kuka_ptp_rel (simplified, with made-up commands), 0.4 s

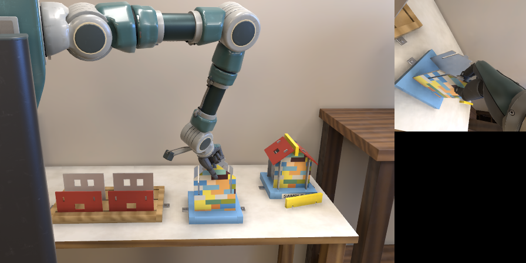R joints 12 95 -85 108 -22 -50 116, 242 -559 163, -7 -43 -90, 94 -32 8, 0, tips 16 38 124, 25 51 126, 9 51 125, -10 41 57, -21 40 52. Torso joints 891. Base. Camera -722 -89 673, 87 -37 -32, -38 -92 1

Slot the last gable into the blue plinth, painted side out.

PTP_REL {A1 -0.33, A2 -0.69, A3 -0.61, A4 -1.82, A5 -2.48, A6 1.33, A7 3.15}
